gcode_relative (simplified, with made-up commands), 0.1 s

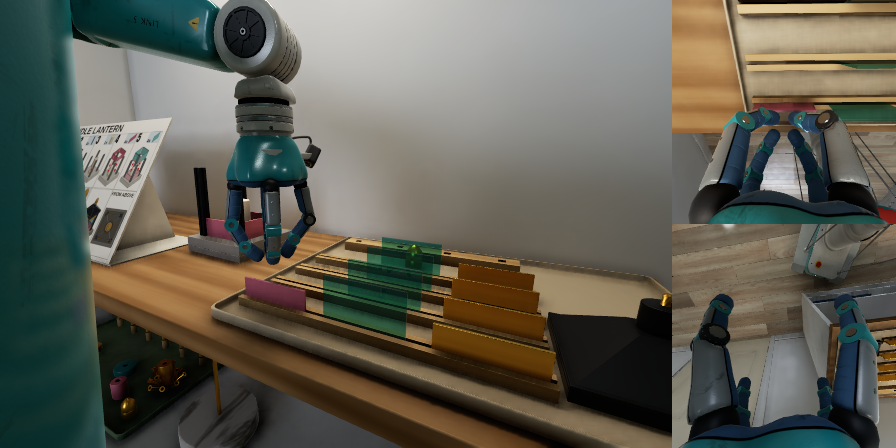R 354 -247 1051, 0 0 -100, 50 86 0, 126, tips 0 -73 123, 72 0 123, 0 72 123, -72 0 123. L 287 380 882, 1 0 -100, 92 -39 0, 18, tips 0 16 123, 16 0 123, 0 -16 123, -15 0 123. Base. Head 51 12. Camera 136 73 984, 61 76 -21, 78 -63 0

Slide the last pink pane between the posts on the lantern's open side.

T2 G91 G1 X0.2 Y0.0 Z-10.0 A0.0 B0.0 C0.0 S18.3
